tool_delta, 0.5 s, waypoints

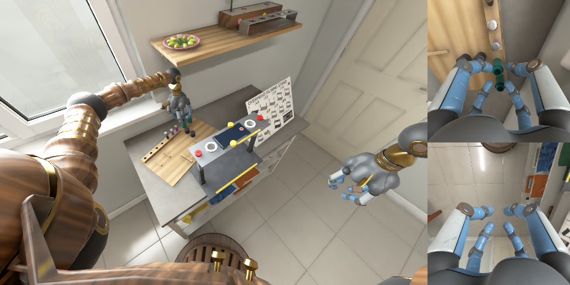R 480 558 221, 0 100 0, 19 0 98, 38, tips 0 -29 179, 28 0 179, 0 29 178, -28 0 179. L -211 706 759, 0 100 0, -100 0 -4, 46, tips 0 33 179, 32 0 179, 0 -33 179, -33 0 179. Base. Camera 808, 0 79 61, 100 0 0

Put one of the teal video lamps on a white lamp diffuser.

R500500500500500500501t500500500i501500500m500499499r501500500 L501496541500500500501t500500500i500500500m500500500r500500500 B500500500
